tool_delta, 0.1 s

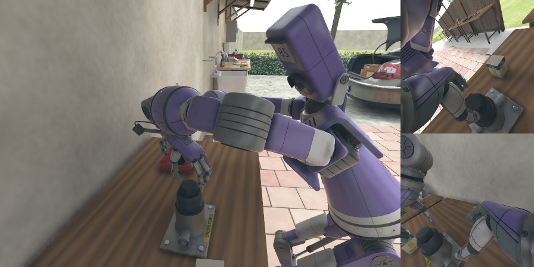R -83 372 673, 18 66 -73, -97 0 -24, 77, tips 15 1 124, 21 92 126, 4 93 125, -13 93 122. L -39 370 494, 0 100 0, -86 0 50, 66, tips 19 -7 125, 20 -89 126, 2 -87 125, -13 -85 122. Base. Camera 1428, -1 42 91, 100 1 0

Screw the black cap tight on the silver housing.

R501500500500500500501t500500500i500500500m500500500r500500500 L506482463500500492500t497501500i501502500m501500500r501497500
